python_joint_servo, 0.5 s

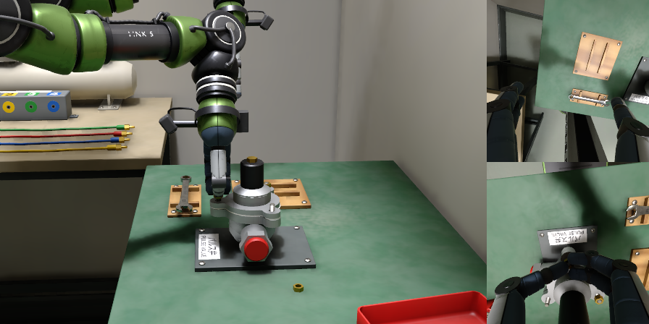R joints -33 -2 88 -34 -106 -61, 386 -97 94, 0 0 -100, 0 100 0, 0, tips 0 -8 128, 12 8 131, -12 7 131. L joints 13 -6 110 42 -105 94, 419 224 203, 0 -1 -100, 11 -99 1, 126, tips 0 75 145, 12 -74 147, -12 -74 147. Torso joints 815. Base. Camera 366 -1021 457, 6 95 -32, 100 -6 0
right.servo_j([-0.568, -0.043, 1.538, -0.600, -1.858, -1.065])
right.gripper.move(0.000)
right.move_thumb(0.000, -0.008, 0.128)
right.move_index(0.012, 0.008, 0.131)
right.move_middle(-0.012, 0.007, 0.131)
left.servo_j([0.221, -0.110, 1.925, 0.727, -1.826, 1.649])
left.gripper.move(0.126)
left.move_thumb(0.000, 0.075, 0.145)
left.move_index(0.012, -0.074, 0.147)
left.move_middle(-0.012, -0.074, 0.147)
torso.move(0.815)
base.move(0.000, 0.000, 0.000)

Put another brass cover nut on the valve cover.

right.servo_j([-0.569, -0.041, 1.526, -0.597, -1.849, -1.059])
right.gripper.move(0.007)
right.move_thumb(0.000, -0.013, 0.129)
right.move_index(0.012, 0.013, 0.132)
right.move_middle(-0.012, 0.013, 0.131)
left.move_middle(-0.012, -0.073, 0.147)
